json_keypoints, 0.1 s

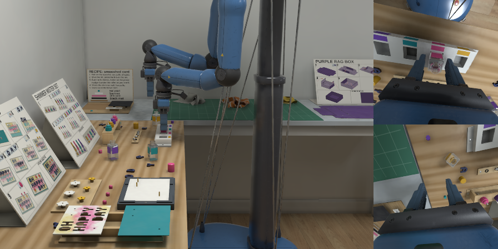R 410 -283 154, 0 0 -100, 0 100 0, 48. L 332 21 62, 0 0 -100, -1 100 0, 48. Base. Camera 250 1959 536, -1 -97 -23, -100 1 1
{"right": {"points": [410.5, -283.2, 274.2, 410.5, -317.2, 154.3, 410.4, -249.4, 154.2]}, "left": {"points": [332.0, 21.4, 181.9, 331.7, 55.3, 61.8, 332.3, -12.8, 61.9]}, "base": [0.0, 0.0, 0.000]}

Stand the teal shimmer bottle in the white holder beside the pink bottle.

{"right": {"points": [401.0, -266.5, 279.1, 403.2, -300.4, 159.2, 398.6, -232.8, 159.1]}, "left": {"points": [332.5, 23.8, 205.1, 331.9, 57.6, 85.0, 333.1, -10.4, 85.1]}, "base": [0.0, -0.1, 0.000]}
